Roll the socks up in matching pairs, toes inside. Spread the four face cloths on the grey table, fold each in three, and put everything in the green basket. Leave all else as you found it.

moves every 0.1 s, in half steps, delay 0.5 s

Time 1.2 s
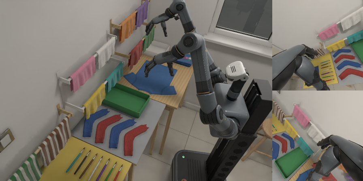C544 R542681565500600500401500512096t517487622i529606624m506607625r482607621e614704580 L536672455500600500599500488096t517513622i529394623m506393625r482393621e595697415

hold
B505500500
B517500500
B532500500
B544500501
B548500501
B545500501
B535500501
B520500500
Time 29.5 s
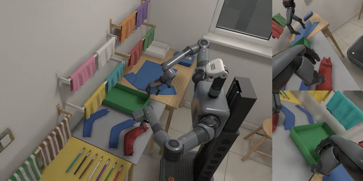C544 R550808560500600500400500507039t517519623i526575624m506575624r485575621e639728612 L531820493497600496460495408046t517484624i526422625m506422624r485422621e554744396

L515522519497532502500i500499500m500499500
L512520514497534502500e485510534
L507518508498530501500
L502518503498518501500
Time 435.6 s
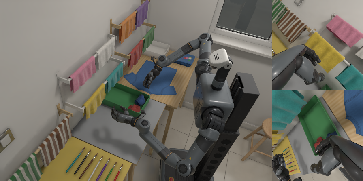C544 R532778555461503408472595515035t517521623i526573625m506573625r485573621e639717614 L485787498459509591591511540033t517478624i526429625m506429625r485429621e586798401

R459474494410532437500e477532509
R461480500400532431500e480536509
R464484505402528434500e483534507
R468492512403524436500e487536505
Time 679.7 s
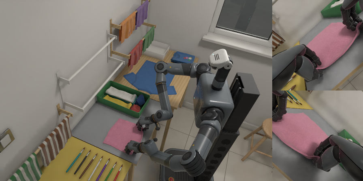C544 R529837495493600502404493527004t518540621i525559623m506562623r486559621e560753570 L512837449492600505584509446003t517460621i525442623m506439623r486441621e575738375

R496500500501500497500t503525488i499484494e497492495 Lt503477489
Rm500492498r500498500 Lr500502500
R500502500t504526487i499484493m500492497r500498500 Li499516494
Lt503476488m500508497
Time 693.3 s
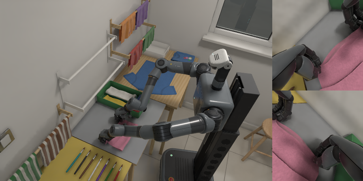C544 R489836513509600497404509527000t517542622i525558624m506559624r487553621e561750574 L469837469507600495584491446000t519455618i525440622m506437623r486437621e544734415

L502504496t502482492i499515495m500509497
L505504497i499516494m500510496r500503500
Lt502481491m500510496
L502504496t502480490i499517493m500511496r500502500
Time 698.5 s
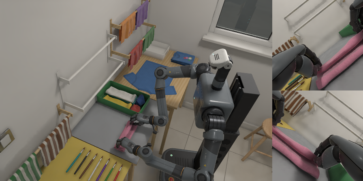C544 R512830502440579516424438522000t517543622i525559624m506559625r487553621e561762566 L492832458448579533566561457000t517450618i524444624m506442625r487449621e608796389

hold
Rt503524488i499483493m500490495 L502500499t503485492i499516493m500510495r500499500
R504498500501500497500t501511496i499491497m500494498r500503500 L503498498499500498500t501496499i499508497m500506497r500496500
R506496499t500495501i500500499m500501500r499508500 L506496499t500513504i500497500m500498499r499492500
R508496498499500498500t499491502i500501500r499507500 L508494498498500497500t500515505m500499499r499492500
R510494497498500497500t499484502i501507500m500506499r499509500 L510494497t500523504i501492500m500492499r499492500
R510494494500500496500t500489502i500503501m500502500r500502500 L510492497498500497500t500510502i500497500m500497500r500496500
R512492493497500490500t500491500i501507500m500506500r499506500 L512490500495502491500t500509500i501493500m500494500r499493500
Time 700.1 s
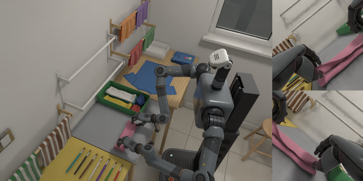C544 R519826500454588512416452524026t517526624i525568625m506568625r486568621e561759570 L499827455460588526574548453025t517474623i525432624m506432624r486432621e597772373

hold
hold
hold
R495496499495512496500t500499500i500501500m500501500r500501500 L495496499496516498500t500501500i500499500m500499500r500499500
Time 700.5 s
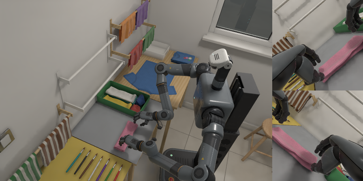C544 R523823498461591511412459525035t517521624i526573625m506573625r485573621e561757571 L502824453465591522577541451035t517479623i526428624m506428624r485427621e592758369

R489490497492526491500t500498500i500502500m500502500r500502500 L490492499494530494500i500498500m500498500
R487490498494530490500e497514479 L489490497493536495500
R487492498494528490500t500498500e497512479 L490490494494536497500t500502500i500498500m500498500r500499500
R489490497494528490500t500498500i500502500m500502500r500502500e498514480 L491490496495536496500r500499500
R489490497494528490500t500498500e500518479 L490492499494536494500r500498500
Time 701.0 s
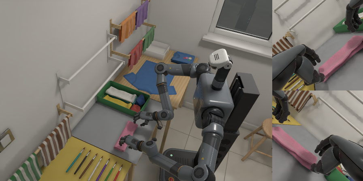C544 R522823498461592511412460526035t517521624i526573625m506573625r485573621e561758571 L502824454466592522576540449036t517480623i526428624m506427624r485427621e591757369

R489492497492528491500t500498500i500502500m500502500r500502500e500516479 L490494499493536495500
R488494500492528491500t500498500r500502500e500514479 L490496499493534495500t500501500i500499500m500499500
R488494500494528490500t500498500i500502500m500502500e499512478 L490496499494534494500r500499500
R489496502494528490500t500498500r500502500e494498478 L491496501495536496500t500502500i500498500m500498500r500499500
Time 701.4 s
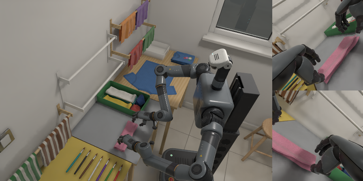C544 R519820497473595513418470549040t517519624i526575625m506575625r485575621e561761566 L500822453477594526558534426040t517481623i526425624m506425624r485425621e586752370

R489498502492530491500t500498500i500502500m500502500e491486480 L491498501494536497500
R489496504493530492500e489482481 L491500501493536495500
R489498504492528493500r500501500e490480487 L492500502494534497500
R490500506490528494500i500501500e492480491 L490500503496534500500
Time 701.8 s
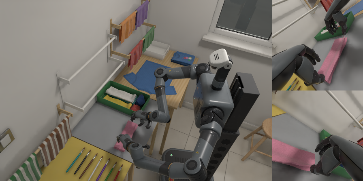C544 R517819497484598513429479567044t516517624i526577625m506577625r485577621e561764562 L498821452488596526538528412041t517482623i526424624m506424624r485424621e578750374

R490498506489528497500e493482492 L492504502496534500500
R490500506489528497500e494484494 L492506502496534500500
R488502507488528495500e494480497 L490506503496534500500
R488502507488528495500t500499500m500501500r500501500e494478497 L490508503496532500500r500499500
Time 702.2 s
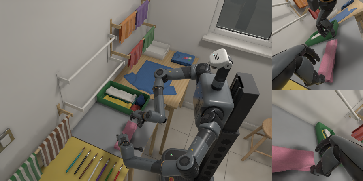C544 R515819498493599509445488583047t516515624i526579625m506579625r485579621e559761558 L496821453497597523513524404044t517484623i526423624m506423624r485423621e570751380

R490502506489528497500e495482496 L490510503496532500500
R492502507489528497500i500501500e495484496 L491512505496534500500
R494504506489528497500e499490503 L493512504497534502500
R492504507489528497500e501502502 L495512503496534500500
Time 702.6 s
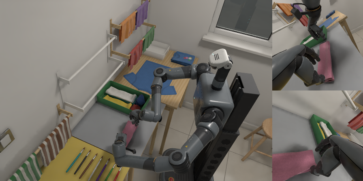C544 R513819499496600503462496592048t516515624i526579625m506579625r485579621e557757557 L495822453502598521490521403044t517484623i526423624m506423624r485423621e562754388

R496504505488528495500e500496504 L497512502496534500500
R497504502488526495500e498490501 L498514504496532500500
R497504502493516500500 L498514501497518499500
R500506500 L500514500500506500500
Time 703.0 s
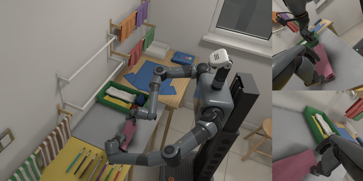C544 R511820500499600493486506599049t516514624i527580625m506580625r484580621e556753556 L493824453506598517462518409044t517484623i526423624m506423624r485422621e554756398

R502506499500500500500 L502520499
R502506499 L500522500
R500508500 L500522500
R500510500 L501524502
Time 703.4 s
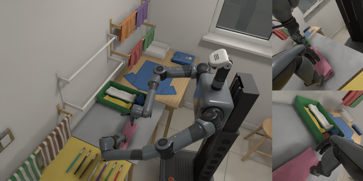C544 R510821500500599486503514599049t516514624i527580625m506580625r484580621e556753556 L492827454510599513444516419044t517484623i526423624m506423624r485422621e549758409

R500510500 L500526500
R500508500 L500524500
L501514502
R501502502 L502506499
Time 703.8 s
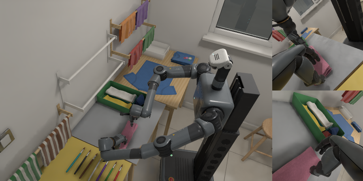C544 R510822500499599486504514599049t516514624i527580625m506580625r484580621e557754556 L492831453510599513443517419044t517484623i526423624m506423624r485422621e549761412

hold
hold
Li500500501m500500501
hold
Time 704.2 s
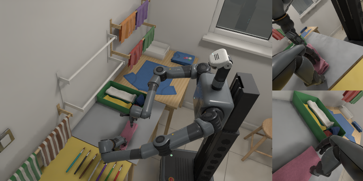C544 R510824500499599486504514599049t516514624i527580625m506580625r484580621e557754556 L492836454510599513443517419044t517484623i526423624m506423624r485422621e549764415

Lt500499500r500504500
L498506497t501493499i500504499m500502499r501506500
L497506495502500499500t501485498i499508498m500504498
L499506494t502478495i499512497m500507498r500504500
L497504495502498499500t501480496i499511498m500507499r500503500
L497504495t502479493i499514497m500509499r500504500
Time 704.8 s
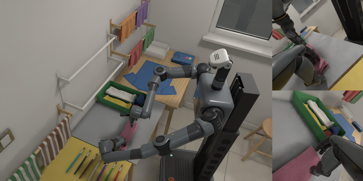C544 R510825500499599486504514599049t516514624i527580625m506580625r484580621e557754556 L492836454510599513443516419044t517483623i526423625m506423625r485423621e549764415

L497504495501498497500t501485495i499512498m500509499r500504500
Lt501492497i499509498r500505500
L498504497502500499500t500495499m500506499r500505500
L497504495t500498500i500506499m500504500r500505500
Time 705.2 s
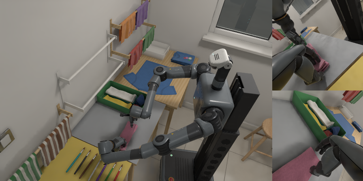C544 R510825500499599486504514599049t516514624i527580625m506580625r484580621e557754556 L492837453510598515443518420022t518467620i526431623m506427623r485428621e549765416

L497504495502500499500m500504500r500504500
L497504495t500499501r500504500
Lt501491497i499510497m500506498
L498506497t501490496r500503500
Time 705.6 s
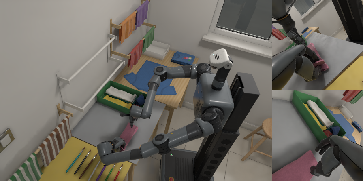C544 R510824500499599486504514599049t516514624i527580625m506580625r484580621e557754556 L491836452512598516445520419006t518458618i525437623m506434623r486433621e549766419

Lt502483492i499514495m500508497
L498506497497498499500t502482492i499515495m500508498r500502500
Lt502482492
R499500498 L500506496497500502500t502482492i499516495m500508498r500502500
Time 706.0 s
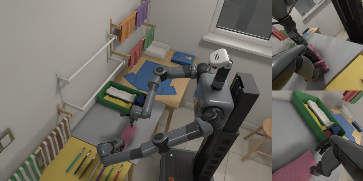C544 R510824500499599486504514599049t516514624i527580625m506580625r484580621e557754556 L491836452512598518445521420006t518459620i525438623m506435624r486437621e548767421

Lt502481491i499517494m500509497r500503500
Lt502480491
Lt502480490i499518494m500509497r500503499
hold
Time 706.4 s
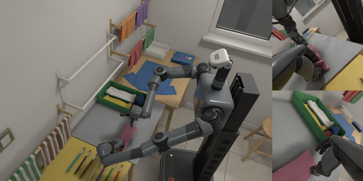C544 R510824500499599486504514599049t516514624i527580625m506580625r484580621e557754556 L491836451512598517445521419003t518457619i525438623m506437623r486439621e548768423

Lt502479490m500510497r500503499
Li498519493
Lr500503500
Lt503478489m500510496
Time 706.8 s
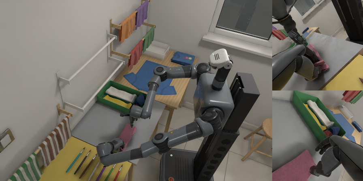C544 R510824500499599486504514599049t516514624i527580625m506580625r484580621e557754556 L490836451511598517445520419002t518457621i525439624m506439624r487443621e548767421

R497506499 Lt503477489
R497516499 Li498519493
R496522498
R496524498 Li498520492m500510496r500502500
R499526498e500506493 Lm500511496
R498526501e499502494
R497526499e500508493 Lr500502499
R499530498 Lt503476488i498521492
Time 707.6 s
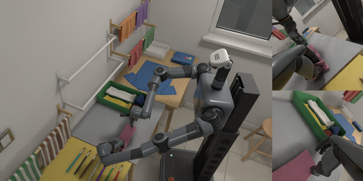C544 R510826500499599486504514599049t516514624i527580625m506580625r484580621e557756555 L490836451511598517445520419002t518457621i525439625m506439624r487444621e548767420

R499524498
hold
Rt501499500 Lr500502500
R498502501
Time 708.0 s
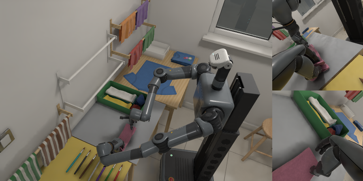C544 R510832500499599486504514599049t516514624i527580625m506580625r484580621e557757553 L490836451511598517445520419001t518457621i525439625m506440625r487444622e548767420

hold
hold
hold
R497504499t500500499
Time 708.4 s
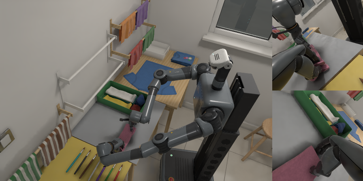C544 R510835500499599486504514599050t517514624i527580625m506580625r484580621e557759553 L490836451511598517445520419001t518457621i525439625m506440625r487445621e548767420

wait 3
R496502498t500502500i500499500m500499500r500495500
R497504495497500499500t501509500i500495500m500497500r501494500
R499504494496500500500t501519498i499490499m500494499 Lm500511496
R499504494496500500500t502522496i499487498m500493498r500497500
R497504495t502528493i499484497m500490498r500496500
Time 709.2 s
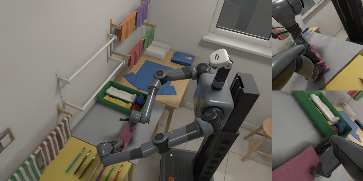C544 R510836500499599486504514599050t517513623i527580625m506580625r484580621e557759553 L490836451511598517445520419001t518457621i525439625m506440625r487446622e548767420

R497502495497500499500t503526491i499484496m500489498r501494500 Lt503475487m500511495
R497502495496500500500t502519494m500491499r501493500 Li498521491
R498504497496500500500t501508498i499493499m500493500r501493500
R499504498497500499500t500504499r501494500
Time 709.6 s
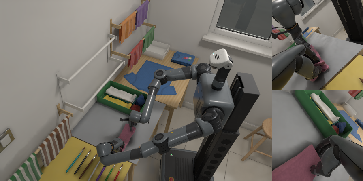C544 R510836499499599484503516599035t517523622i526574624m506576624r485574621e558759553 L490836451511598517445520419001t518457621i525439625m506440625r487446622e548767420

R498502497497500499500t500503500i500494499r500495500
R498502497497500499500t499501500i500495499m500497500r500495500
R498504497497500499500t500503500i500494499m500497500
Rt500506499i499492499m500496500r500497500
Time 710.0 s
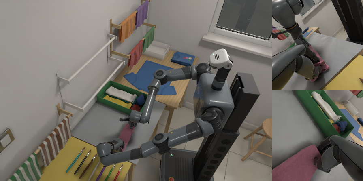C544 R509836497499598481504519598004t519543618i525562622m506565622r486568621e558760553 L491836451511598517445520419001t518457621i525439625m506441625r487446621e548767420

Rt500509497i499490498m500495499r500498500
R498504497502500499500t501516493i499486495m500493497r500498500
Rt502519491i499485494m500492497r500497500
R498504497502500499500t502520491i499484494m500492497
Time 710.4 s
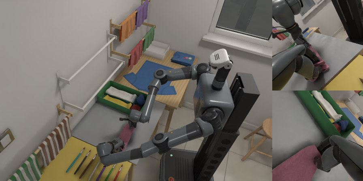C544 R509836497499598479504521598003t519542619i525562623m506563623r486562621e558760554 L491836451511598517445520419001t518457621i525439625m506441625r487446621e548767420

R499504498504500500500t502520490
R499504498t502521490i499483493m500492497r500499500
Ri499482493m500491497r500498500
R499504498502498499500t502521490
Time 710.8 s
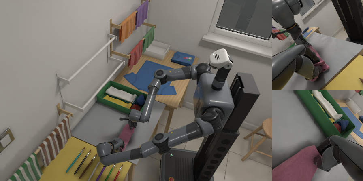C544 R509836497499598479504521598001t519542620i525560624m506560623r486558621e558760553 L491836451511598517445520419001t518457621i525439625m506441625r487446621e548767420

hold
Rt502522490i498481493m500491496r500499500
R499504498t502522489
Rr500499500 L499510498
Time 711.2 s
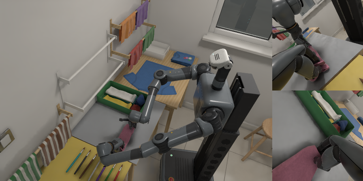C544 R509836497499598481504519598001t519543620i525561624m506560624r487557621e558760552 L491836451511598517445520419001t518457621i525439625m506441625r487446621e548767420

R502500503502502499500t502523489i498480492m500490496 L500506504
R506496510504502500500r500499500 L503500510496500500500
R505492513504500500500 L504494514
R506490515504500500500r500499500 L506490518498500501500
R506490515506502499500t502524488i498479492m500490496r500499500 L506488518
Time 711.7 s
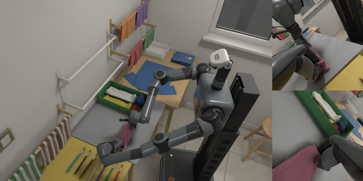C544 R509836497499598482504518598001t519543620i525561625m506559624r487555621e558760552 L491836451511598517445520419001t518457621i525439625m506441625r487446621e548767420

R508488514506502499500 L506486515
R507488512r500499500 L505486516498500501500
R507490512504500500500i498479491m500489495 L504488514
R505494509r500499500 L503492510
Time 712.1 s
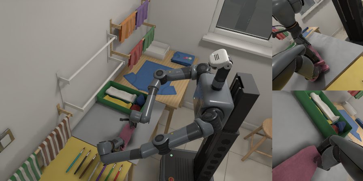C544 R510834499499599485504515599000t519543621i525561625m506559625r487554621e557759554 L491835454511598515445518419000t518457621i525439625m506442624r487446621e549764416

hold
hold
L500500500
hold
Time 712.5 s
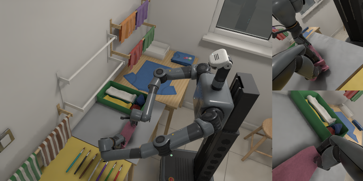C544 R512832502499599488505512599000t519543621i525561625m506558625r487553621e557758556 L492832457510599514445517419000t518457621i525439625m506442624r487447621e549762413

hold
hold
R503498501
hold
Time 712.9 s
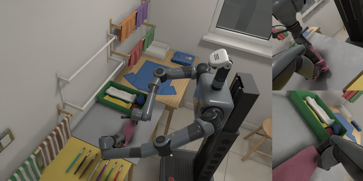C544 R512832503500599489505511599000t519543621i525561625m506558625r487552621e557757556 L492832458510598514445517419000t518457621i525439625m506442624r487447621e549762413

R500500500
hold
hold
hold
R498480504502502499500 L502480503501494502500
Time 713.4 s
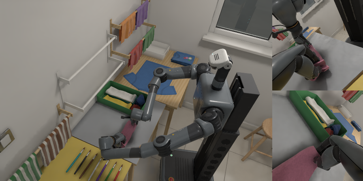C544 R512831503499599489505511599000t519543621i525561625m506558625r487552621e557757556 L492832458510598514445517419000t518457621i525439625m506442624r487447621e549762413

R492458507504502500500 L502462508501490502500
R488452511504502500500e492468502 L503456510500488500500
R486456515504502500500e491460501 L504458511500488500500
R480456521503492501500e492450509 L505460516500486500500
R476458523500482500500e497456518 L506460518500482500500
R473460529500480500500e501466525 L508462521500478500500
